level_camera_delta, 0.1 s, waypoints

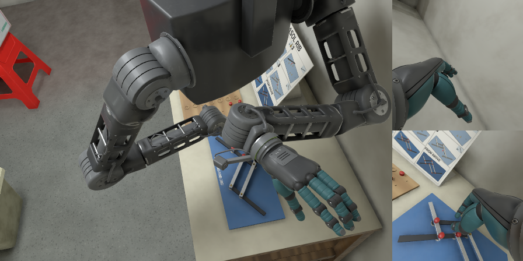R 62 967 616, 0 100 1, 95 0 31, 6, tips 15 31 125, 15 62 126, 6 44 74, -10 40 65. L 148 543 176, 47 55 -69, -31 84 45, 96, tips 15 12 123, 21 -106 124, 4 -106 125, -13 -107 122. Base. Camera 1048, -9 82 57, 99 11 0

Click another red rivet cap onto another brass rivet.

R502495531500495500506t500496500i500505500m500500500r500500501 L500500500500499501500 B500500500
